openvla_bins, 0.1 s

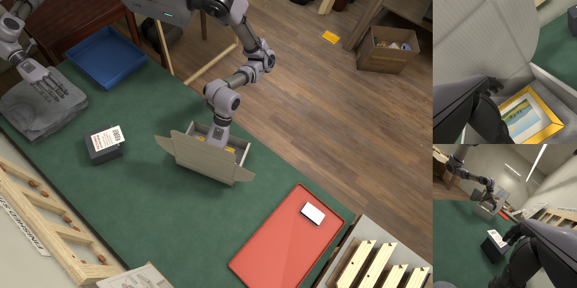R -602 -204 1036, 25 60 76, 76 37 -53, 75, tips 15 2 124, 25 92 125, 5 92 125, -15 92 122, -37 89 109. L -18 15 1059, -2 41 91, 38 -84 39, 96, tips 15 23 119, 27 -117 117, 5 -119 118, -17 -119 114, -42 -113 95. Base. Camera 1047, 3 -43 -90

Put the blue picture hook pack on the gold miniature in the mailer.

128 128 128 128 128 128 198 128 128 128 128 128 128 128 128 128 128 128 128 128 128 128 130 125 121 119 124 130 254 128 128 128 128 128 128 128 128 128 128 128 128 128 128 128 128 128 128
